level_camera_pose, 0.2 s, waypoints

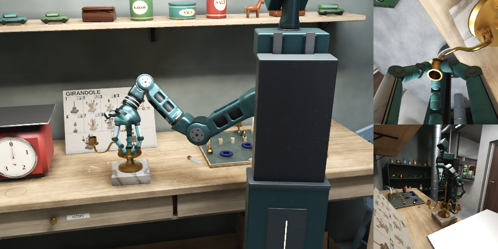R -217 582 1364, 0 98 -21, 83 11 54, 21, tips 0 -18 152, 16 9 151, -17 10 152. Base. Camera 761, 0 34 94, 100 1 0
R446646591500598479583511554021t500500500i500500500m500500500 B500500500

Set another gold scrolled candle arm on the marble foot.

R446646591500598479583512554021t500499500i501500500m499500500
